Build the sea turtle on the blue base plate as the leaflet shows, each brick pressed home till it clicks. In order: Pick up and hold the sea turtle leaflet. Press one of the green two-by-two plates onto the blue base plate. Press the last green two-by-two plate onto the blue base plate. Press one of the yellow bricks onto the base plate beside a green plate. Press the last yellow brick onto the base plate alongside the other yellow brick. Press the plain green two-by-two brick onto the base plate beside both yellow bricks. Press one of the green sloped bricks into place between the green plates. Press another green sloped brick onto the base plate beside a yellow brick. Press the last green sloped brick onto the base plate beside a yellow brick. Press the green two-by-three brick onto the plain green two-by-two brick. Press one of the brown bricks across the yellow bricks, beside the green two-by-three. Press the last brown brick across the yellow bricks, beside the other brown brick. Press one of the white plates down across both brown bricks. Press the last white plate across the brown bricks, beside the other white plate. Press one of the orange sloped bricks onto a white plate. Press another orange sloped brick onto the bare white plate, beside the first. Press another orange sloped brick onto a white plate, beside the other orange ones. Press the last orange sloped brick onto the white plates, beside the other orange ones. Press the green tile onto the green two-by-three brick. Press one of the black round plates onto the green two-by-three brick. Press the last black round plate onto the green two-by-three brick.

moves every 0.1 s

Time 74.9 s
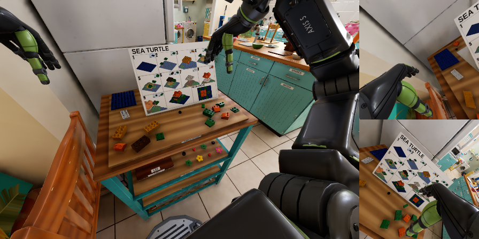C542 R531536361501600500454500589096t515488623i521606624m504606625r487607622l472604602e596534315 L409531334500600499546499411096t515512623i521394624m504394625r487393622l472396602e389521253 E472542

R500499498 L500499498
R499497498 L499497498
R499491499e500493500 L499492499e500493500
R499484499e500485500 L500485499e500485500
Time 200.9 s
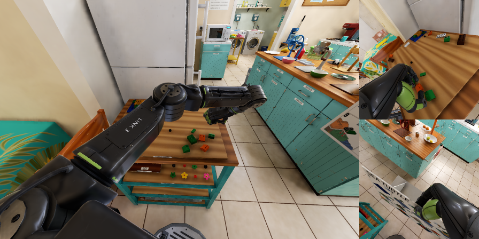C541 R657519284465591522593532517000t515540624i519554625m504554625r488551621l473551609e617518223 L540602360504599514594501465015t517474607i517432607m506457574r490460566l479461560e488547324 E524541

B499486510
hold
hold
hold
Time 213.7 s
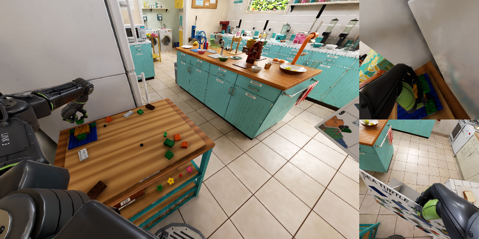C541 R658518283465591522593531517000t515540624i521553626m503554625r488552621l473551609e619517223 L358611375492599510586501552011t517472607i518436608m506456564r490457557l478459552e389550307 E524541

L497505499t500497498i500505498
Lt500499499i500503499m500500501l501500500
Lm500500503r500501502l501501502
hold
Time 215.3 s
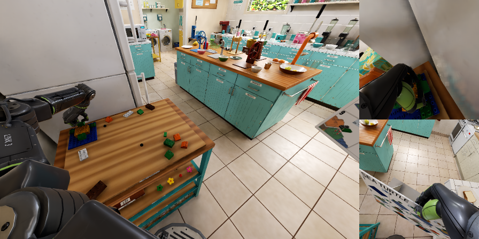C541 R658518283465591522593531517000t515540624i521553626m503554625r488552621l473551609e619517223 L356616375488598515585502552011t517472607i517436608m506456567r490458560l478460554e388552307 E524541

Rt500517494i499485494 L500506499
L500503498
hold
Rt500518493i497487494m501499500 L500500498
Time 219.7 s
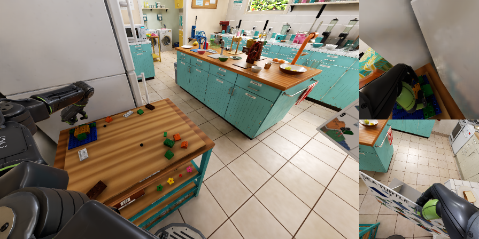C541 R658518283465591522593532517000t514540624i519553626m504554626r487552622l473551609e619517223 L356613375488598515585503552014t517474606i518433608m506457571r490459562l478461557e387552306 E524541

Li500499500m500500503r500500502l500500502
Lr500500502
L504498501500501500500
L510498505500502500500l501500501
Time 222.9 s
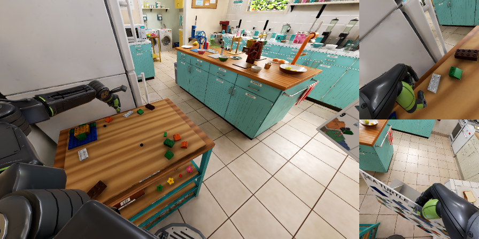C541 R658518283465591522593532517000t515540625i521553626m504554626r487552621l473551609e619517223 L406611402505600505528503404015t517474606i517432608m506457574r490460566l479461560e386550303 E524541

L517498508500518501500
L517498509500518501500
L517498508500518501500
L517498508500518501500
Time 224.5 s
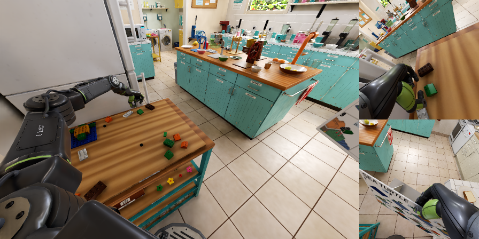C541 R658518283465591522593532517000t515540625i521553626m504554626r487552622l473551609e618517223 L430613414500600501445500417015t517474606i517432608m506457574r490460566l479461560e403554321 E524541

hold
hold
Rt500519492i499485494
L500502498
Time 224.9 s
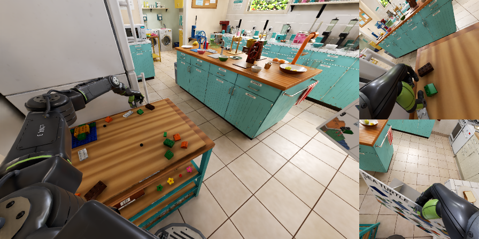C541 R658518283465591522593532517000t515540625i520553626m504554626r487552622l473551609e618517223 L429613414500600500445500417015t517474606i517432608m506457574r490460566l479461560e404554321 E524541

L500506496e499499500
L499510494
L500513495
L499515497
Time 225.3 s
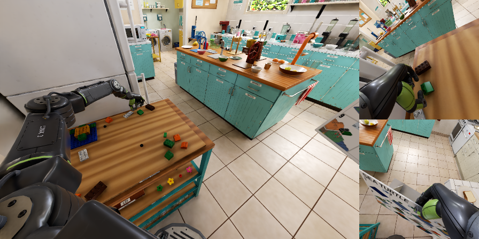C541 R658519283465591522593532517000t515540625i520553626m504554626r487552622l473551609e619518222 L429618413500600500445500417015t517474606i517432608m506457574r490460566l479461560e403556320 E524541

L500512499
L500509499
L499505499
L499502499
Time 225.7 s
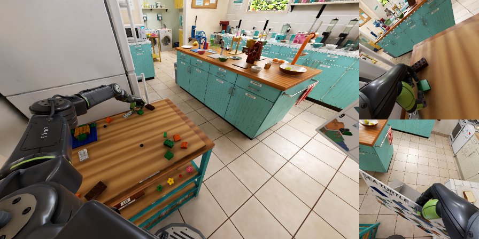C541 R658519283465591522593532517000t515540625i520553626m504554626r487552622l473551609e619518222 L429623412500600500445500417015t517474606i517432608m506457574r490460566l479461560e403558321 E524541

hold
hold
hold
L500499499t500495500i500505500
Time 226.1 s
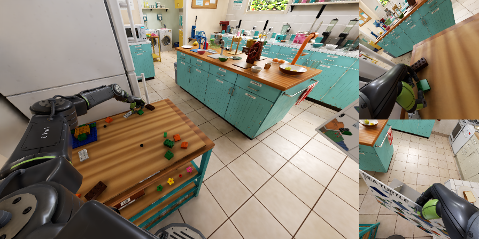C541 R658519283465591522593532517000t515540625i520553626m504554626r487552622l473551609e619518222 L429624412500600500445500417015t517474606i517432608m506457574r490460566l479461560e403558321 E524541

L500500499
Li500505500
L500500499t500502500i500501500
L500501499t500499499i500503499m500500499r500499499l500500499
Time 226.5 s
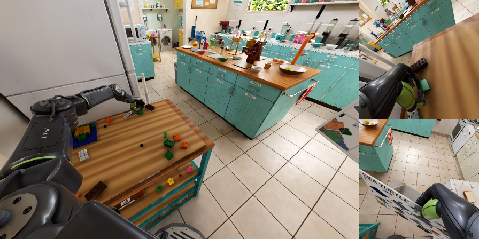C541 R658519283465591522593532517000t515540625i520553626m504554626r487552622l473551609e619518222 L430624413500600501445500417010t517472607i517435608m506457574r490460566l479461560e404558321 E524541

Lt501497498i501504497m500500497r500500497l500500497
Lt501497499i501504499m500500497
Lt501496499i501505499m500500497r500500497l501500497
Lm500500497r500500497
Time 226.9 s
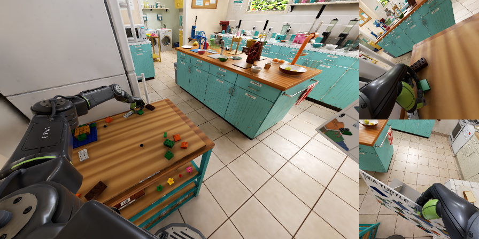C541 R658519283465591522593532517000t515540625i520553626m504554626r487552622l473551609e619518222 L430624413500600501445500417010t517471606i518435608m506457571r490460563l479461556e404558321 E524541

Lm500500497r500500497l501499498
L499501498499500500500m500500497r500500497l500499498
hold
Lt500496498m500500497r500499497l500500498
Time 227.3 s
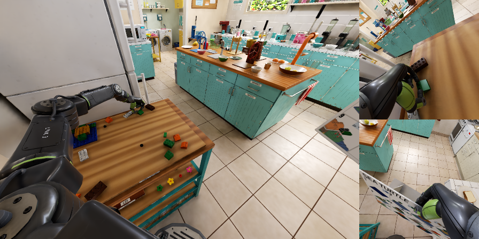C541 R658519283465591522593532517000t515540625i520553626m504554626r487552622l473551609e619518222 L429624413500600500445500417010t517471606i518435608m506457567r490460559l479460554e404558321 E524541

L499499499
L499490499m500500497l500499498
L499480500500499500500
L499478501500493499500m500499499r500499499
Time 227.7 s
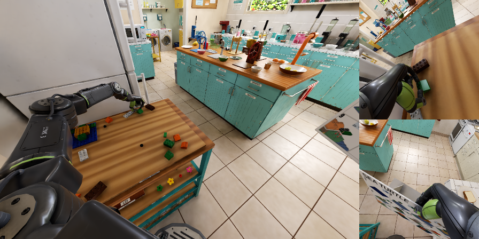C541 R658519283465591522593532517000t515540625i520553626m504554626r487552622l473551609e619518222 L429620413500600500445500416010t517471606i518435608m506457564r490459557l478459552e403556321 E524541

L498483502500487499500
L498486503500484500500e499486498
L498486504500483500500m500499499r499499499l500499499
L498485504501483500500
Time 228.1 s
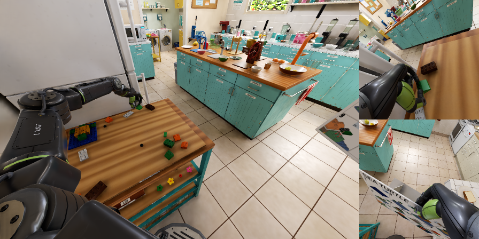C541 R658519283465591522593532517000t515540625i520553626m504554626r487552622l473551609e619518222 L429614414501600500465500406011t517471606i518435608m506456563r490458556l478458551e402551320 E524541

L498486504501483500500
Rt502519492r500498499 L498486504500483500500
L498486503500483500500
L497486503500483500500
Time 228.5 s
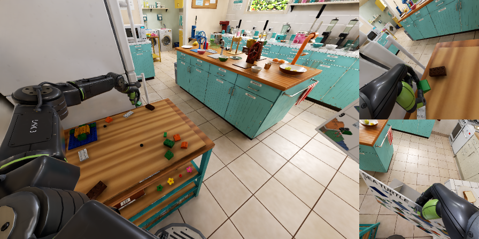C541 R658518283465591522593532517000t515540624i520553626m504554626r487552622l473551609e619518222 L428608416500600501489501401011t517471606i518435608m506455562r490458556l478458551e403546320 E524541

L497487503500483500500
L498488503500484500500
L499489503500485500500
L498490502500488500500
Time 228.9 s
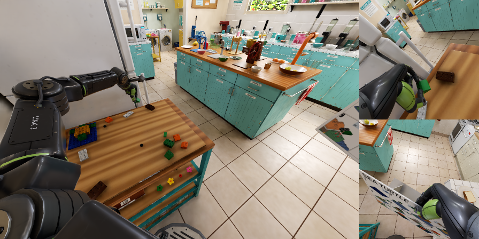C541 R658519283465591522593532517000t515540624i520553626m504554626r487552621l473551609e619518222 L427604418500600501511501401011t517471606i518435608m506455562r490458556l478458551e405543321 E524541

L499492501500492500500
L499495500
L499497500
hold
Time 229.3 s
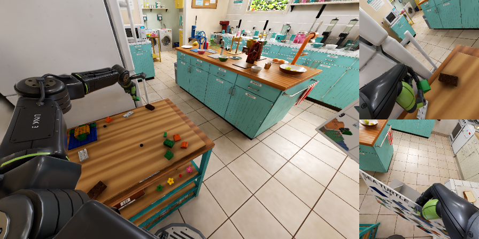C541 R658519283465591522593532517000t515540624i520553626m504554626r487552621l473551609e619518222 L426601419500600501521501402011t517471606i518435608m506455562r490458556l478458551e407542322 E524541

hold
B499500501
B495498510
Li501506497r500499500 B486494526
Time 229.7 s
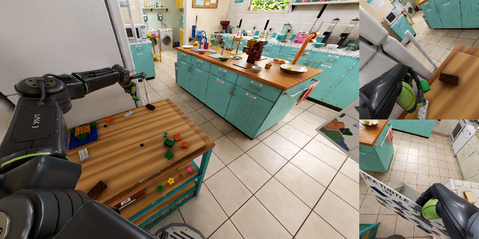C541 R658519283465591522593532517000t515540624i520553626m504554626r487552621l473551609e619518222 L427601419500600501520501402011t517471606i518435608m506455562r490458556l478458551e406542320 E524541

B476490544
B469487557
B466486563
L500498497 B467486562
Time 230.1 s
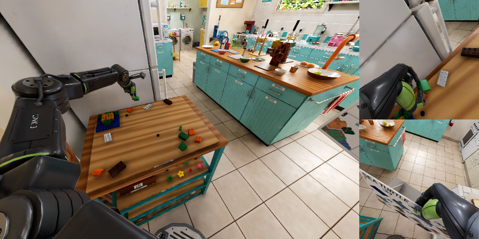C541 R658518282465591522593531517000t515540624i520553626m504554626r487552621l473551609e619518221 L426601418500600501521501402011t517471607i518435608m506455562r490457556l478458551e406542321 E524541

B470488555
L503501502500500500500 B477490543
B487494526
hold
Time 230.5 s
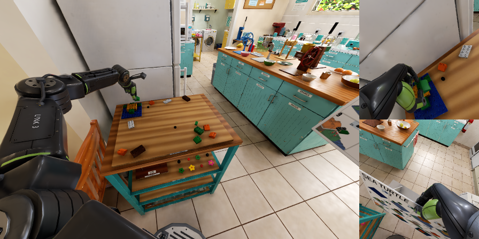C541 R658518284465591522593531517000t515540624i520553626m504554626r487552621l473551609e619518224 L427601419501600501521501402011t517471607i518435608m506455562r490457556l478458551e407542323 E524541

hold
hold
hold
hold
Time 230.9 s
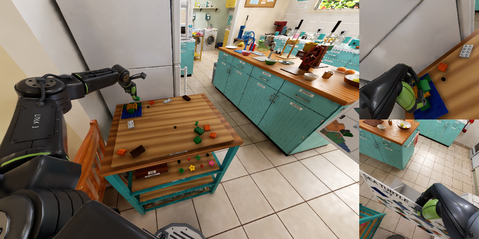C541 R658519283465591522593532517000t515540624i520553626m504554626r487552621l473551609e619518222 L427602419500600501520501402011t517471607i518435608m506455562r490457556l478458551e406542321 E524541

hold
hold
hold
hold
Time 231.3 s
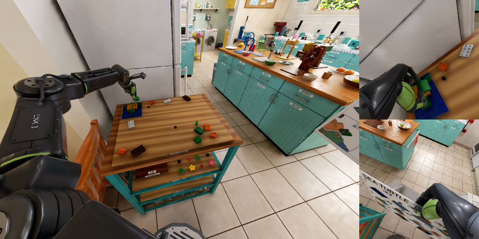C541 R658518283465591522593532517000t515540624i520553626m504554626r487552621l473551609e619518222 L427601419500600501521501402011t517471607i518435608m506455562r490457556l478458551e406542322 E524541

L498507499
R499498498 L497515497
L497521497
L498522498
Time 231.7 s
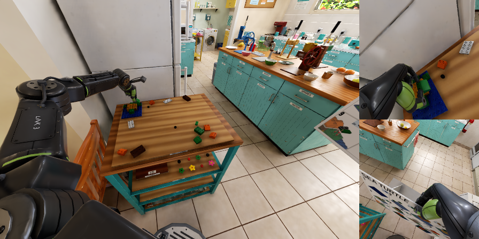C541 R658519283465591522593532517000t515540624i520553626m504554626r487552622l473551609e619518222 L426606418500600501520501402011t517471607i518435608m506455562r490457556l478458551e406544322 E524541

L499518499
L500511500e502508502
L500505499e500508501
Le500504501
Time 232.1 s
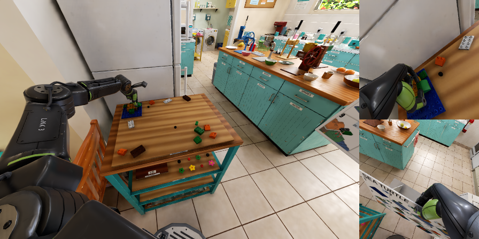C541 R658518283465591522593532517000t515540624i520553626m504554626r487552621l473551609e619518222 L426613418501600501520501402011t517471607i518435608m506455562r490457556l478458551e406548322 E524541

hold
hold
L501503498501499501500
L502507497502499502500
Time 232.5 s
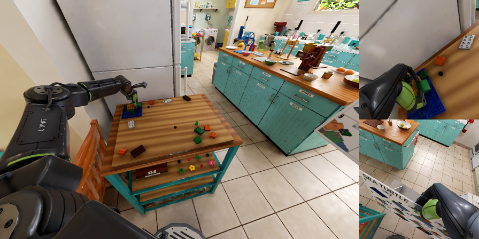C541 R658519283465591522593532517000t515540624i520553626m504554626r487552621l473551609e619518222 L426614418500600501521501402011t517471607i518435608m506455562r490457556l478458551e406548322 E524541

L501512498
L499514499
L500511499
L499506499
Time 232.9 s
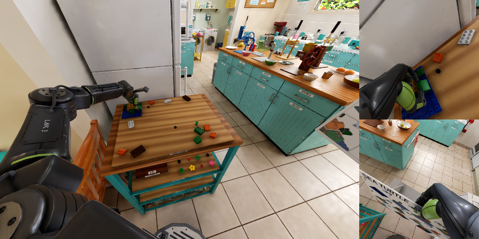C541 R658519283465591522593532517000t515540624i520553626m504554626r487552621l473551609e619518222 L426619418499600502521503402011t517471607i518435608m506455562r490457556l478458551e406550323 E524541

L499502499
L499500499
L499500499
hold
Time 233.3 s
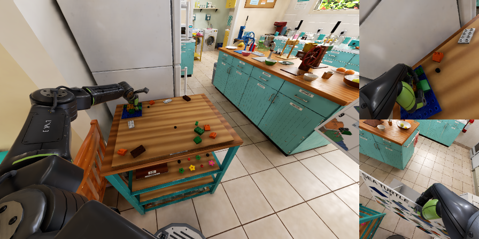C541 R658519283465591522593532517000t515540624i520553626m504554626r487552621l473551609e619518222 L426620418499600503521503402011t517471607i518435608m506455562r490457556l478458551e407551323 E524541

hold
L500500499
hold
L499501499
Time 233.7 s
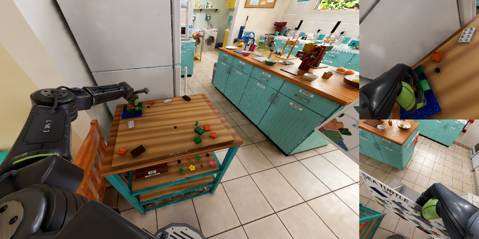C541 R658519283465591522593532517000t515540624i520553626m504554626r487552621l473551609e619518222 L426621418499600503521503402011t517471607i518435608m506455562r490457556l478458551e407551323 E524541

hold
hold
hold
hold
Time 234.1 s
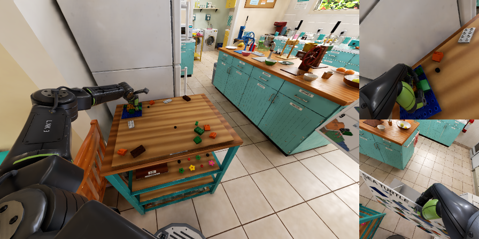C541 R658519283465591522593532517000t515540624i520553626m504554626r487552621l473551609e619518222 L426621418499600503521503402011t517471606i518435608m506455562r490457556l478458551e407551323 E524541

L499498498
L499496498
L499496499500499501500
L500498499
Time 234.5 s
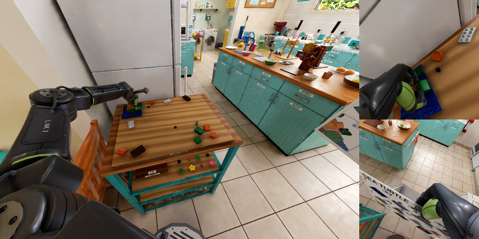C541 R658519283465591522593532517000t515540624i520553626m504554626r487552621l473551609e619518222 L426620418498600502521503402011t517471607i518435608m506455562r490457556l478458551e407551323 E524541

L500499498501500501500
L500500498
L499501499
L500502499
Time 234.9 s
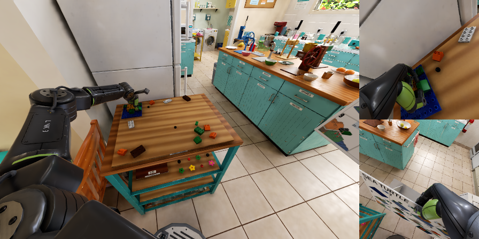C541 R658519283465591522593532517000t515540624i520553626m504554626r487552621l473551609e619518222 L426621418497600503522504402011t517471607i518435608m506455562r490457556l478458551e406551323 E524541

hold
L500500499
hold
hold
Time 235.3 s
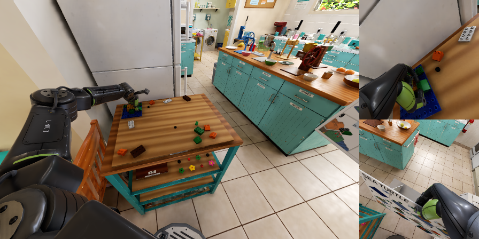C541 R658519283465591522593532517000t515540624i520553626m504554626r487552621l473551609e619518222 L426621418497600503522504402011t517471607i518435608m506455562r490457556l478458551e407551323 E524541

L499501499t501493497i501509496m500500501r500500501l501501501
L499504499t501488495i502513494
L499507499t502486494i503514493
L499509499r500500499
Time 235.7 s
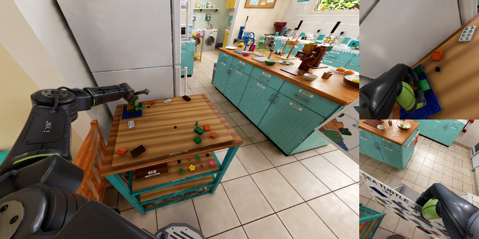C541 R658519283465591522593532517000t515540624i520553626m504554626r487552621l473551609e619518223 L426622418497600504522504402011t517471606i518435608m506455563r490457557l479459552e407551323 E524541

L500511500
L499512499m500500499
L499514499
L499517499
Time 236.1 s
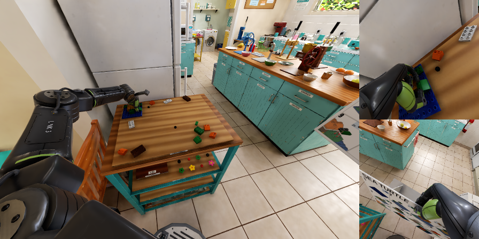C541 R658519283465591522593532517000t515540624i520553626m504554626r487552621l473551609e619518224 L425623419498600504522505403011t518471605i520435607m506455563r490457556l479459551e407552325 E524541

L499518499
hold
hold
hold
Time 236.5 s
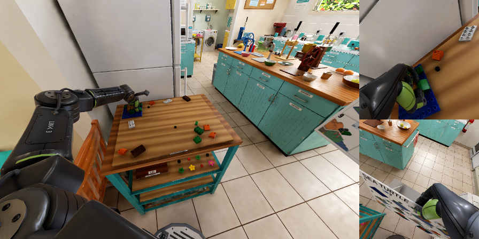C541 R658519284465591522593532517000t515540624i520553626m504554626r487552621l473551609e618518224 L425623419498600505522505403011t518471605i520434607m506455562r490457556l479459551e407553325 E524541

L499509500t500493498i500508497
L499501500t500500501i500501500
L499496500t500502500i500498500
L499490500
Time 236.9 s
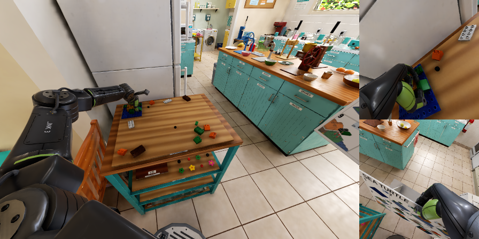C541 R658519283465591522593532517000t515540624i520553626m504554626r487552621l473551609e619518223 L426622418497600503522504402011t518471605i519435607m506455562r490457556l479459551e407552323 E524541

L499480499
L501474497m500500501r500500501l500500501
L509481492t500501501i499500501m500501505r500501502l500501502
L519492486500499500500i498500501m500501506r500502506l500502505
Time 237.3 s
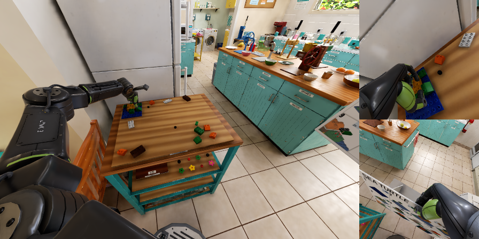C541 R658519283465591522593532517000t515540624i520553626m504554626r487552621l473551609e619518222 L427615417497600503522504402014t518473605i519433607m506455564r490458557l478459552e405549322 E524541

L530498479499497500500m500500506r500501504l500501503e500493499
L539498473499496500500i499499500m500500506e502491500
L543497470499496500500m500500505r500500502l501500502e505491502
L543497470499496499500e509492505
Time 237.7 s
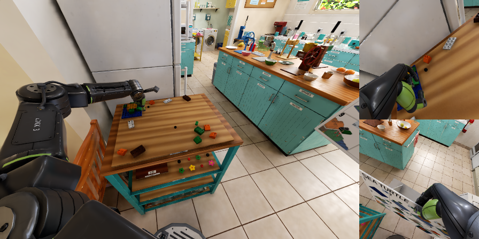C541 R658518283465591522593532517000t515540624i520553626m504554626r487552621l473551609e619518222 L443614406497600502527503404014t518474606i517432608m506456572r490459562l478460556e405545321 E524541

L543498469499496499500m500500502r500500502
L544497469499496500500r500500502l500500502
L543498470499496500500r500500502
R499498499 L543498470499496500500
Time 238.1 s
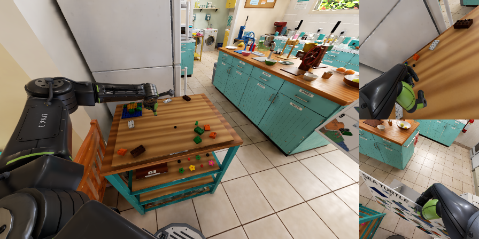C541 R658518283465591522593532517000t515540624i520553626m504554626r487552621l473551609e619518222 L462613393497600502533502406015t518474606i517432608m506456574r490459565l478461559e411543324 E524541

L543498470499496499500r500501501l500500501e524493511
L543497470499496499500r500501501e529492512
L542497470499496500500e532495512
L542498470499496500500e534496511
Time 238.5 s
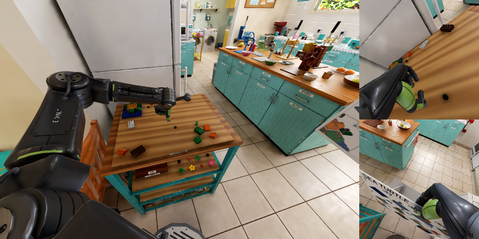C541 R658519283465591522593532517000t515540624i520553626m504554626r487552621l473551609e619518222 L481612380498600501539502408015t518474606i517432608m506456574r490460566l478461559e422541329 E524541

L542498470499496499500e536496510
L542497470499496499500e539498509
L542498470499497500500e540498507
L542498470499497500500e542500505
